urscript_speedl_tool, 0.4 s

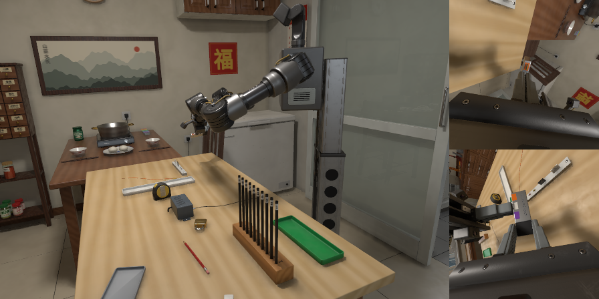R -124 316 1570, -39 65 -65, -18 64 74, 31. L -164 311 1527, -17 65 74, -27 -76 59, 1. Base. Camera 1309, -1 26 96, 100 4 0

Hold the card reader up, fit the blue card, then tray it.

speedl(in_tool([0.000, 0.000, 0.000, 0.00, 0.00, 0.00]), a=5) # right
rq_move(255) # right
speedl(in_tool([0.000, 0.000, 0.000, 0.00, 0.00, 0.00]), a=5) # left
rq_move(185) # left
set_base([0.000, 0.000, 0.000])
